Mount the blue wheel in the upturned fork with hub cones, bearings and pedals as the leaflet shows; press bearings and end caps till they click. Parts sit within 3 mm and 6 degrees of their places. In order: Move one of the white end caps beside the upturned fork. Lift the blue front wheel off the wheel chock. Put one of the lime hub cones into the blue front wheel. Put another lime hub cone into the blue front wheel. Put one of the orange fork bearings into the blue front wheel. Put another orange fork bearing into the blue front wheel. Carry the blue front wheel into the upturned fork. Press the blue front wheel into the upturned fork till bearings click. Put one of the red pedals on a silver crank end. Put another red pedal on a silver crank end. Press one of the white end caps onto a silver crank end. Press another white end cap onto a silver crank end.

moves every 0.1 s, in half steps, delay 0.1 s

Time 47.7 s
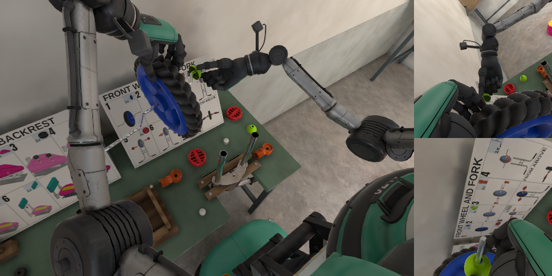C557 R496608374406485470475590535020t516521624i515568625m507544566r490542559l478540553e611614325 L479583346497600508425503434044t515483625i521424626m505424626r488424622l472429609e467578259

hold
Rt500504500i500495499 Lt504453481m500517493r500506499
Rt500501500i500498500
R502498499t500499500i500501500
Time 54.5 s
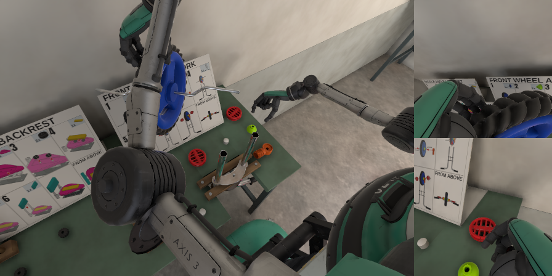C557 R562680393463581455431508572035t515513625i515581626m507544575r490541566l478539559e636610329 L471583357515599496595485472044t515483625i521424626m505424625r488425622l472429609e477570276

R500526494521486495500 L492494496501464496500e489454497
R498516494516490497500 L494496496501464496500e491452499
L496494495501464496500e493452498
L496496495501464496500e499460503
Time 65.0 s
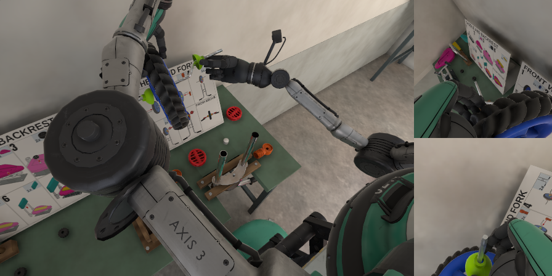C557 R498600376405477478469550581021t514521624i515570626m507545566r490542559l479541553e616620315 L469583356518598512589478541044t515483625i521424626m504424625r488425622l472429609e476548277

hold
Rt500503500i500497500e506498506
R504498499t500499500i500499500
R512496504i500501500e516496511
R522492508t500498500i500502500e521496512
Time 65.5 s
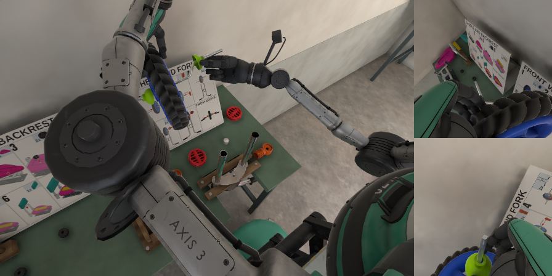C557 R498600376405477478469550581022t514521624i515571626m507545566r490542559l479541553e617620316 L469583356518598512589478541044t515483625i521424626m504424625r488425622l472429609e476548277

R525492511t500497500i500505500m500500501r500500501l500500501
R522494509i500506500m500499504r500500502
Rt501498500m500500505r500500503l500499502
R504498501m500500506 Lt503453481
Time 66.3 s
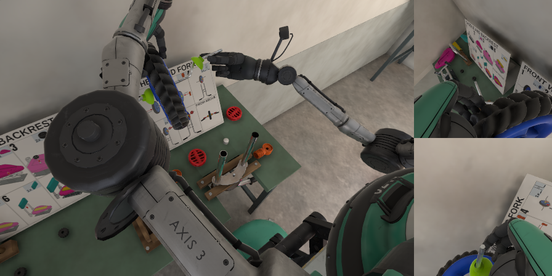C557 R503599379405477478469550581028t515517624i515577626m507544573r490542563l478540556e621619318 L469583356518598512589478541044t515483625i521424626m504424625r488425622l472429609e476548277

R499500498t500512500i500487500
R493502492t500502500i500496499
R485504486t500506499i501492498m500500499r500500499l501500499
R476506485t500502500i500497500m500500501r499500500l501500500
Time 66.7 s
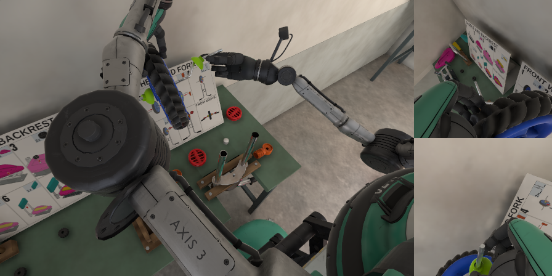C557 R502599378405477478469550581013t515527624i515566626m506543574r490540566l478539560e621619318 L469583356518598512589478541044t515483625i521424626m504424625r488425622l472429609e476548277

R472506484r499500500
R470506480t500499500i499502500r500500501
R472506480t500505499i500495498m500501499r500500499e486500496
R479508475t500502500i500499500m500501500r501500500e498498501
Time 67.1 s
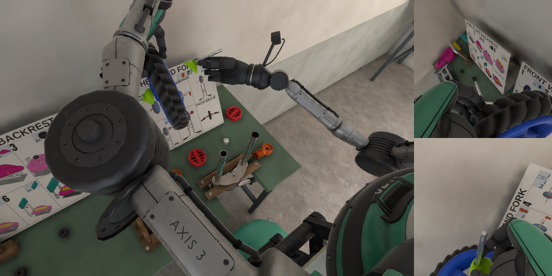C557 R496601375405477478469550581010t515528624i515564626m506543574r490540566l479539559e616620316 L469583356518598512589478541044t515483625i521424626m504424625r488425622l472429609e476548277

R489508474i500500501e504502494
R494508470t500501500i500501500e508504491
R494508468t501504499i501496499m500500497r500500498l500501498e508504493
R494508468t500502499i500498499r500500497l500500497e505504490
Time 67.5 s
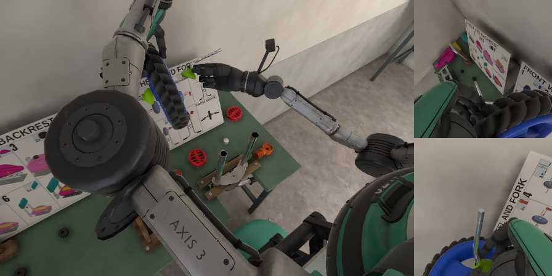C557 R493603370405477478470550581008t515530624i515563626m506544574r491540566l479539559e616620315 L469583356518598512589478541044t515483625i521424626m504424625r488425622l472429609e476548277

R490510470t500503499i500496499e501504489
R483506474t499498501i499502501m500500502r499500502l500500502e495502497
R479506482m500500502r500500502l500500502
R484504489m500500502
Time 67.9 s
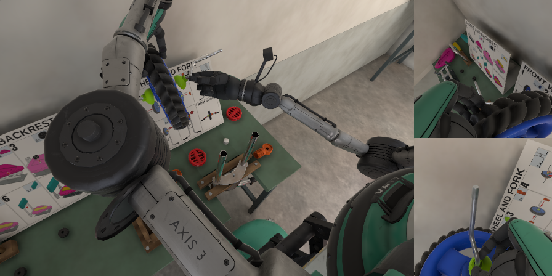C557 R491605364405477479470550581004t515533623i516560625m506544572r490540564l479539557e617621313 L469583356518598512589478541044t515483625i521424626m504424625r488425622l472429609e476548277

R492500496i500501500m500500501r500500501l500500501
hold
hold
R511498501 L485496488
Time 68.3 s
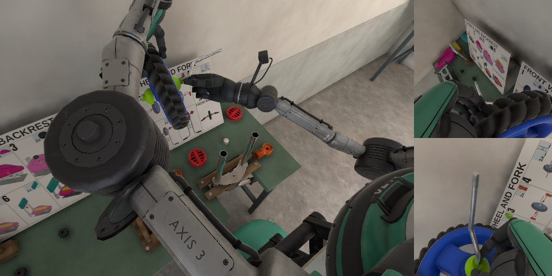C557 R489605362405477479470550581008t515530625i515563626m506544574r490540566l478539559e615621313 L469583356518598512589478541044t515483625i521424626m504424625r488425622l472429609e476548277

R520502504t500495500i499506500 L466496475e475488475
R534516501t500489500i499512500 L448494465e466478461
R547530497t500484500i500517500 L438494460e466472455
R563532498 L433492457e466468450
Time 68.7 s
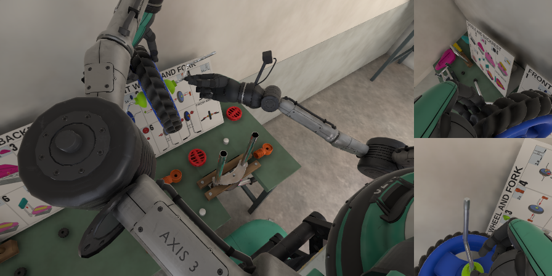C557 R492607363405477479470550581015t515526625i515568626m506544574r490540566l478539560e619621313 L463584351518598512589478541044t515483625i521424626m504424625r488425622l472429609e471547272

R573530503i500507500 L434496455e469480451
R572502507501500497500 L435492457e472490455
R566476509504498492500 L435496457e475498456
R559440512509496484500 L433496457
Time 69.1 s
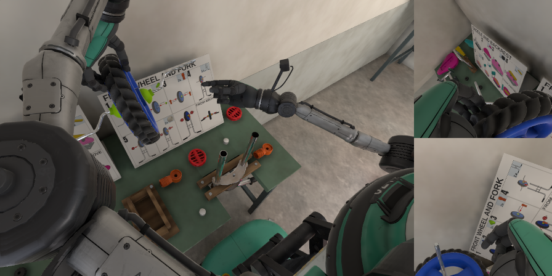C557 R508611364405479479471550581034t515513625i515581626m506544574r490540566l478539560e637618315 L447583341518598512589478541044t515483625i521424626m504424625r488425622l472429609e464542260

R558418516513494477500 L435496458
R566416526516494473500 L449494467
R578430537520492470500 L466496475
R588454549521492470500 L485496488
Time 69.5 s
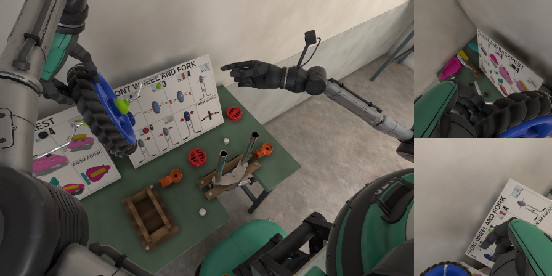C557 R519599368403495475475547585034t515513625i515581626m506544574r490540566l478539560e645612322 L436583334519598512589478541044t515483625i521424626m504424625r488425622l472429609e461543254

R596476552524490471500
R598494554525490473500
R596506552523490473500
R594514548521490476500
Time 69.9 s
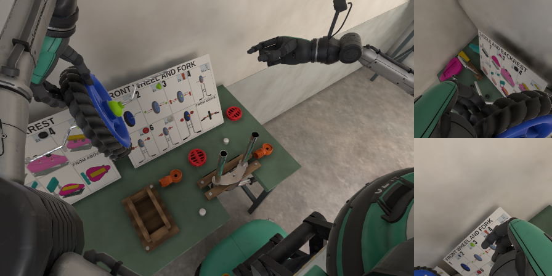C557 R539594379407520470479537590034t515513625i515581626m506544574r490540566l478539560e662593331 L434583332518598512589478541044t515483625i521424626m504424625r488425622l472429609e460543253

R593520545521488476500
R594526542522488478500
R594528540522488478500
R595530538522486478500
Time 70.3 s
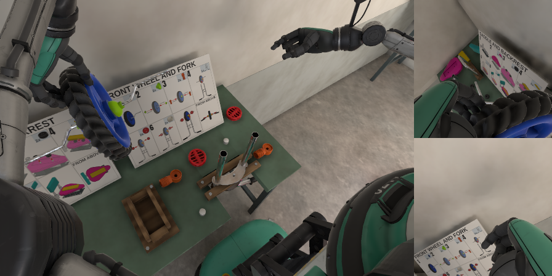C557 R559600389414540467477526594034t515513625i515581626m506544574r490540566l478539560e674578330 L434583332518598512589478541044t515483625i521424626m504424625r488425622l472429609e460543253

R596530535522486478500
R597532533522486478500
R596530529522484478500
R597530526520482477500
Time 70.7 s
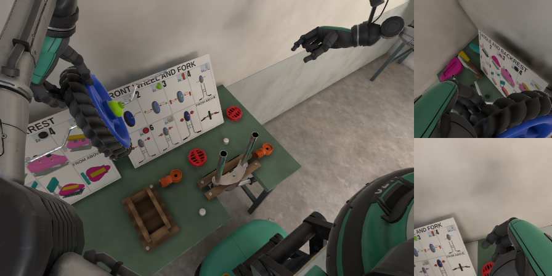C557 R579607397425558468471514594034t515513625i515581626m506544574r490540566l478539560e678578325 L434583332518598512589478541044t515483625i521424626m504424625r488425622l472429609e460543253

R601528523520482477500
R602524521521482476500e508504485
R602522516521482476500e508500487
R604518514521480474500
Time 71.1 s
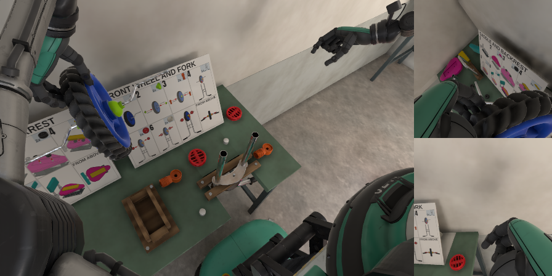C557 R601613403440574470460505592034t515513625i515581626m506544574r490540566l478539560e679580321 L434583332518598512589478541044t515483625i521424626m504424625r488425622l472429609e460543253

R601514511519480475500
R580508505514482478500
R558506502509488484500
R530504501506494492500
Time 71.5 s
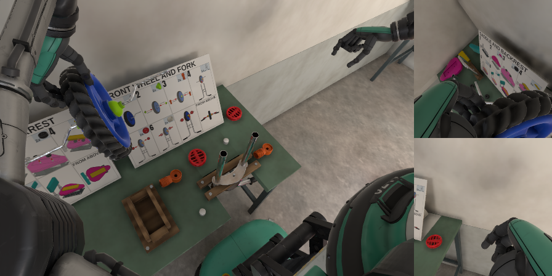C557 R621616406457586474448500586034t515513625i515581626m506544574r490540566l478539560e680580319 L434583332518598512589478541044t515483625i521424626m504424625r488425622l472429609e460543253

R510502499
hold
hold
B500503500
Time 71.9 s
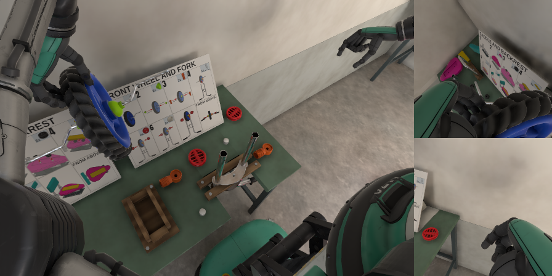C557 R625617407460588475446500584034t515513625i515581626m506544574r490540566l478539560e680580319 L434583332518598512589478541044t515483625i521424626m504424625r488425622l472429609e460543253

B498510500
B496521501
B495531501
B493540501
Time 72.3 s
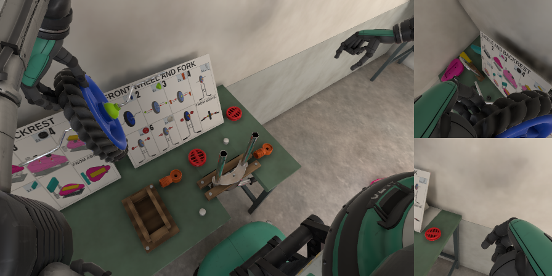C557 R621618403460588474446500584034t515513625i515581626m506544574r490540566l478539560e677580316 L430583329518598512589479541044t515483625i521424626m504424625r488425622l472429609e457543250

B492546501
B492550501
B492549501
B492546501
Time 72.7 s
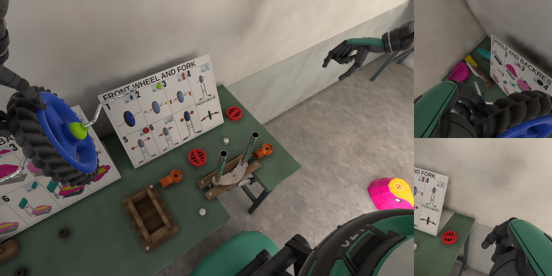C557 R605617389461588475446500584034t515513625i515581626m506544574r490540566l478539560e663580303 L414583314518598512588478541044t515483625i521424626m504424625r488425622l472429609e443543237

B493541501
B494533501
B496523501
B498512501
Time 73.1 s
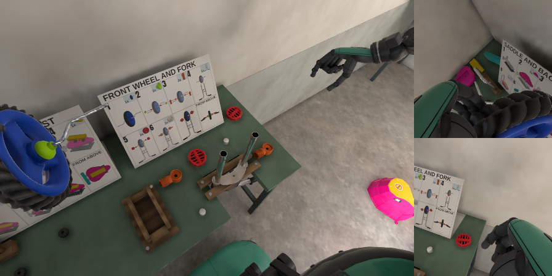C557 R592616377461588475445500584034t515513625i515581626m506544574r490540566l478539560e650580292 L402583302519597512588478541044t515483625i521424626m504424625r488425622l472429609e431543224

hold
hold
hold
hold
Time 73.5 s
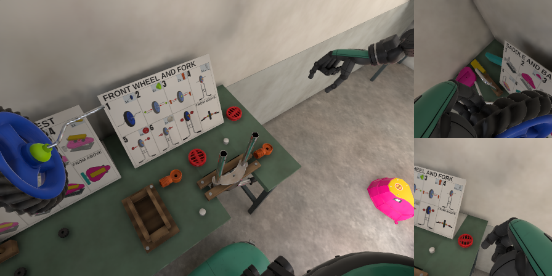C557 R592617377460588474445500584034t515513625i515581626m506544574r490540566l478539560e648580290 L402583302518598512588479541044t515483625i521424626m504424625r488425622l472429609e428543222

hold
hold
hold
hold
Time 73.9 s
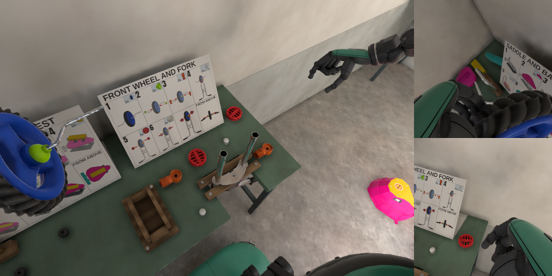C557 R591617377461588474445500584034t515513625i515581626m506544574r490540566l478539560e647580290 L401583301518598512588478542044t515483625i521424626m504424625r488425622l472429609e428543222

R497526497
R489554491
R481578487
R478592486
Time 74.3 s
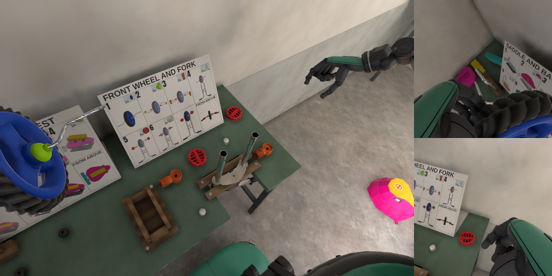C557 R590624376460588474445500584034t515513625i515581626m506544574r490540566l478539560e647582289 L401583301518598512588478542044t515483625i521424626m504424625r488425622l472429609e428543222

R480602485
R480604485e483534493
R478602486
R478602484 Lt504453481
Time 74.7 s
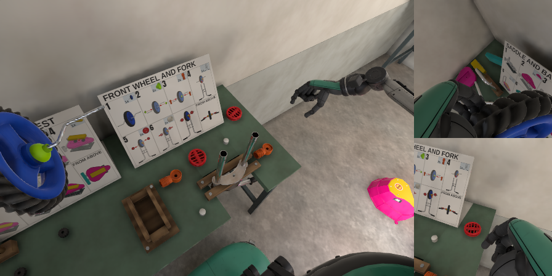C557 R584648372460588474445500583034t515513625i515581626m506544574r490540566l478539560e643591287 L401583301518598512588478542044t515483625i521424626m504424625r488425622l472429609e428543222

R478602484
R477602482
R475600481
R473596482501502497500
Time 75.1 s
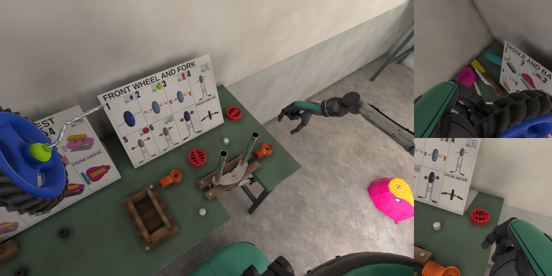C557 R579667369460588474445500583034t515513625i515581626m506544574r490540566l478539560e637599287 L401583301518598512588478542044t516483625i521424626m504424625r488425622l472429609e428543222

R476576485
R483552487
R490526491500500500500
hold
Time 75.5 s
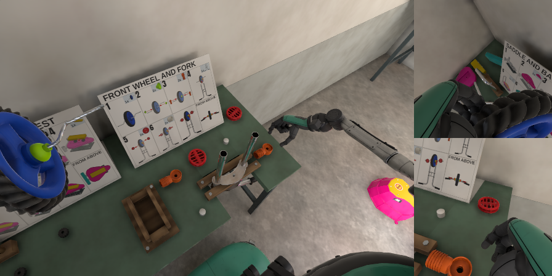C557 R575682366461588474445500584034t515513625i515581626m506544574r490540566l478539560e628607286 L401583301518598512588478542044t516483625i521424626m504424625r488425622l472429609e428543222

hold
hold
R496506495
R489516487
R486526484
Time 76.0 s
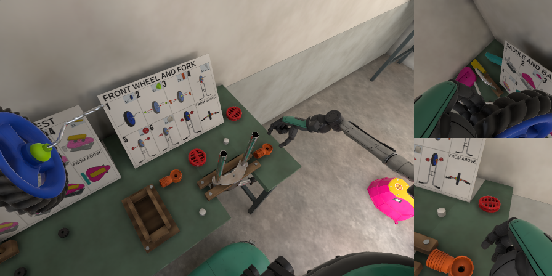C557 R574683365460588474445500584034t515513625i515581626m506544574r490540566l478539560e628607285 L401583301518598512588478542044t516483625i521424626m504424625r488425622l472429609e428543222

R486528484
R485530486
R488530489
R491524492
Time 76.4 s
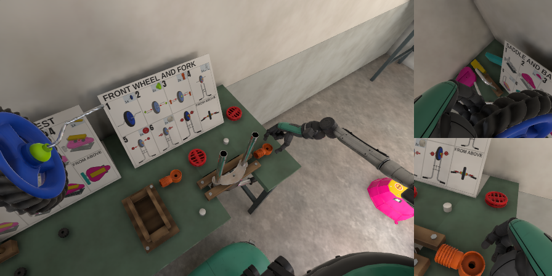C557 R571689362460588474445500584034t515513625i515581626m506544574r490540566l478539560e626610284 L401583301518598512588478542044t516483625i521424626m504424625r488425622l472429609e428543222

R494516496499500498500
R497506497
R499502498 Lt502453481m500515496
hold
